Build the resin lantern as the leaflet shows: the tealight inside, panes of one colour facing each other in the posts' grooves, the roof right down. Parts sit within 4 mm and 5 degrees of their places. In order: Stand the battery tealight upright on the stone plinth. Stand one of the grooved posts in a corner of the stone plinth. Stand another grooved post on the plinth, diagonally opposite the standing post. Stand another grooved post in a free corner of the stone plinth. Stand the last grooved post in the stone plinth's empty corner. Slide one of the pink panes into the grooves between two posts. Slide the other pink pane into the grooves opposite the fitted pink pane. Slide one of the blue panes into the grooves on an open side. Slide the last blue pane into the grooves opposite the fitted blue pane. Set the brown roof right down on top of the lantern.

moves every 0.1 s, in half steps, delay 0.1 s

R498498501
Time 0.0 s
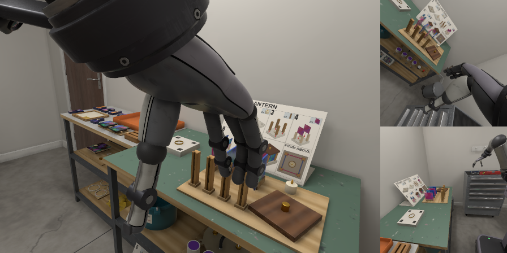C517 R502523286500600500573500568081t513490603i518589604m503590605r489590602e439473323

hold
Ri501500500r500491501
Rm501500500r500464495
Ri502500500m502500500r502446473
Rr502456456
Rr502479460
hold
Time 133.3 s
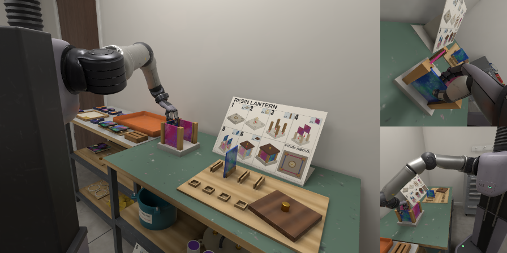C517 R480573506504600497580495441022t513522604i519557605m505557605r491534556e455494455

R553446440
R579464414
R595486394499502502500
R604496384501502502500
R605500380
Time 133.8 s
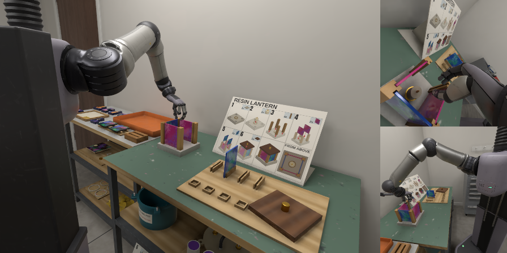C517 R494567491503600498580496440022t513522604i519557605m505557605r491534556e466476446

R605500380501500502500
R605500380e558458442
R605500380501502502500e554466443
R607500383
R607502383
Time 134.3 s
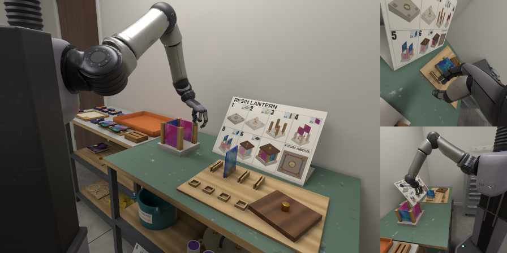C517 R518567465501600499580499440022t513522604i519557605m505557605r491534556e480466432

R604502384500502500500
R599502387
R587508400502502501500
R574518417
R552528442e526520491
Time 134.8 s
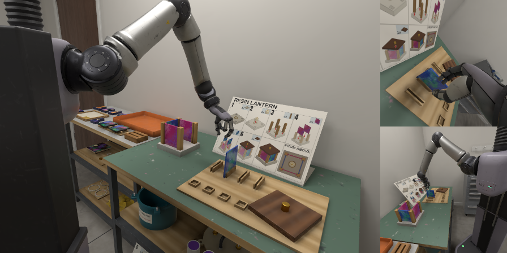C517 R539568441500600501579500439022t513522604i519557605m505557605r491534556e490465421

R531534465
R513526483
hold
hold
hold
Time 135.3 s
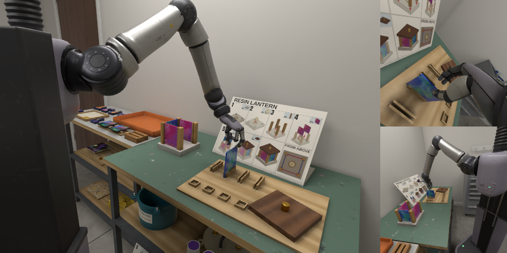C517 R545574435500600501579500439022t513522604i519557605m505557605r491534556e492468421

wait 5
R498500501
hold
hold
hold
R499508502
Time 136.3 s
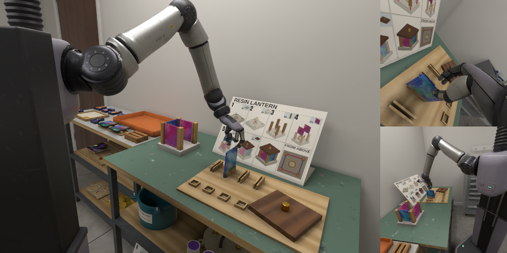C517 R545574435500600500579500439022t513522604i519557605m505557605r491534556e492468422

R499518502498500501500
R499530502
R498534501
R498534499
R496530499
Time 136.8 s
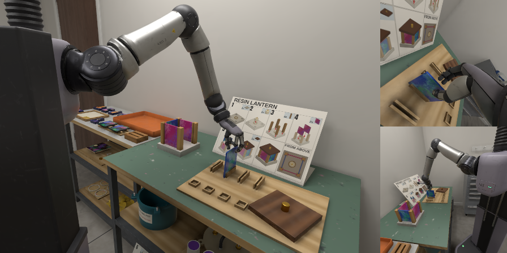C517 R545580436499600499579500439022t513522604i519557605m505557605r491534556e494473424

R499520498
R498508499
hold
hold
Rt501505500i498497500m498497500
Rt500506500i499497500m498496500
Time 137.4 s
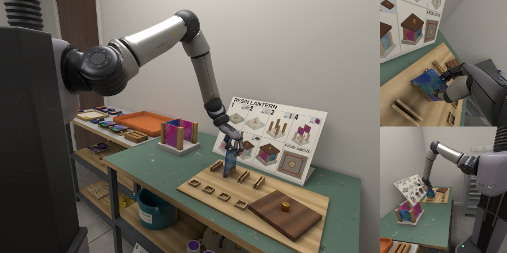C517 R545583435500600499579500439021t513523604i519556605m505557605r491534556e495475425

Rt500506500
Rt500507500i500497500m500496500
Rt501507499i500497500m500496499
Rt501508499i500497500m500495499
Ri500497500m500495499
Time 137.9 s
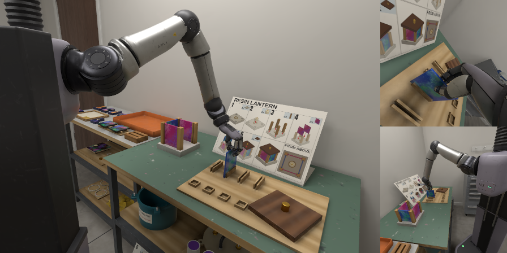C517 R545583435500600499579500439005t514533604i518551605m503550605r491534556e495475425

Ri500496500m500495499
Rt500504499i499496499
Rt500507498i499495498m501495498
Rt500509498i499494498
Rt500511497
Rt500512496
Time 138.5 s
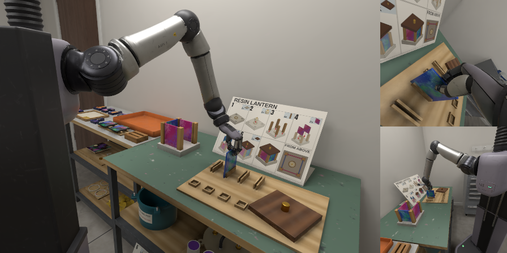C517 R545583435500600499579500439001t513535605i518548605m504548605r491534556e495475425

Rt500511496i500494498
R498494499
R498486499
R498476499
R498470499
R498468499
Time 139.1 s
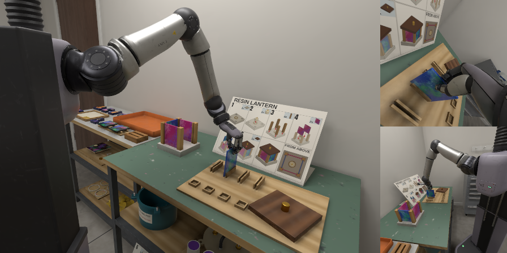C517 R545579435500600500579500439001t513535604i518548605m504548605r491534556e494473424

R498468499498500499500
R498474499
hold
hold
hold
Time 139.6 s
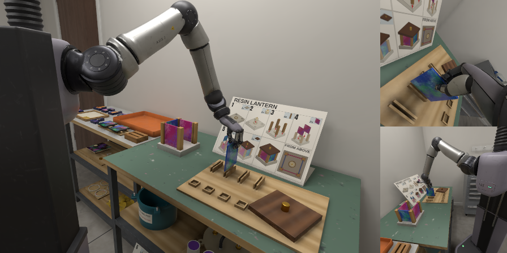C517 R545575435500600499579499439001t513535604i518548605m504548605r491534556e493470422

hold
R494478505
R486460513
R470444533
R452438553
R432436578e457468513
